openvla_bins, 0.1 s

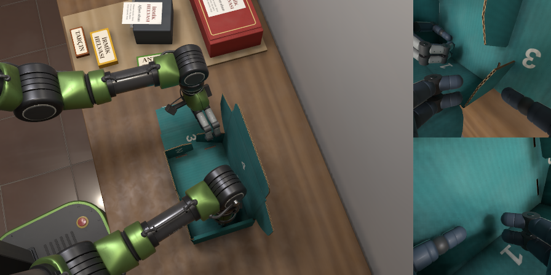R 39 144 1223, 0 -15 99, -1 -99 -15, 40, tips 0 -27 126, 12 30 130, -12 30 131. L 6 -10 1228, 30 82 48, -33 -38 86, 45, tips 0 32 130, 12 -30 131, -12 -30 131. Base. Camera 1208, 0 -35 -94

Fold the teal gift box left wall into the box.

128 128 128 128 128 128 93 128 127 128 128 128 128 128 128 128 128 128 128 128 128 128 91 128 128 128 128 128 128 128 128 128 128 128 128
